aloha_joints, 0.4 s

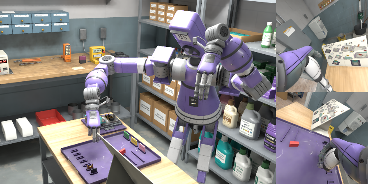R joints 91 85 -79 102 97 -41 -21, 477 -377 84, 0 -1 -100, 85 53 -1, 14, tips 15 32 124, 24 61 125, 6 61 125, -10 42 56. L joints 126 25 -47 84 59 -114 43, 569 123 454, 0 -1 -100, -100 0 0, 96, tips 15 12 123, 21 -106 124, 4 -106 125, -13 -107 122. Torso joints 413. Base. Camera 1639 302 834, -87 -35 -35, -39 92 4
[2.203, 0.437, -0.829, 1.473, 1.034, -1.982, 0.753, 1.00, 0.015, 0.012, 0.123, 0.021, -0.106, 0.124, 0.004, -0.106, 0.125, -0.013, -0.107, 0.122, 1.588, 1.477, -1.375, 1.779, 1.692, -0.707, -0.374, 0.14, 0.015, 0.032, 0.124, 0.024, 0.061, 0.125, 0.006, 0.061, 0.125, -0.010, 0.042, 0.056, 0.413, 0.000, 0.000, 0.000]

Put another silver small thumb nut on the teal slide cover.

[2.203, 0.436, -0.829, 1.474, 1.033, -1.982, 0.753, 1.00, 0.015, 0.012, 0.123, 0.021, -0.106, 0.124, 0.004, -0.106, 0.125, -0.013, -0.107, 0.122, 1.517, 1.641, -1.358, 1.634, 2.267, -1.055, -1.424, 0.00, 0.018, 0.047, 0.119, 0.022, 0.053, 0.123, 0.006, 0.053, 0.122, -0.010, 0.043, 0.055, 0.413, 0.000, 0.000, 0.000]
